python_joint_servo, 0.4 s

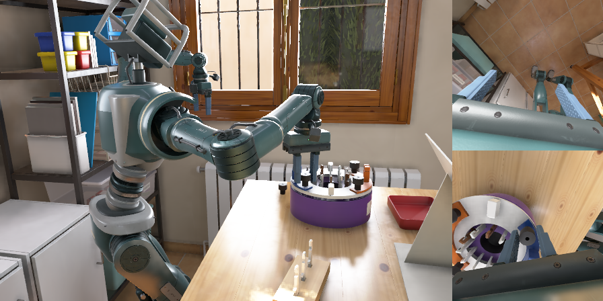R joints 107 94 -91 118 -83 105 130, 318 -433 120, -2 -1 -100, -97 25 1, 32. L joints -20 124 30 112 122 -84 35, 384 325 186, 0 0 -100, 0 -100 0, 110. Torso joints 397. Base. Camera -310 -1176 465, 46 85 -27, 88 -48 -3
right.servo_j([1.861, 1.633, -1.587, 2.066, -1.452, 1.836, 2.269])
right.gripper.move(0.032)
left.servo_j([-0.351, 2.162, 0.524, 1.949, 2.122, -1.463, 0.606])
left.gripper.move(0.110)
torso.move(0.397)
base.move(0.000, 0.000, 0.000)

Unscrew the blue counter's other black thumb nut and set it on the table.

right.servo_j([1.812, 1.634, -1.540, 2.062, -1.446, 1.831, 2.551])
right.gripper.move(0.022)
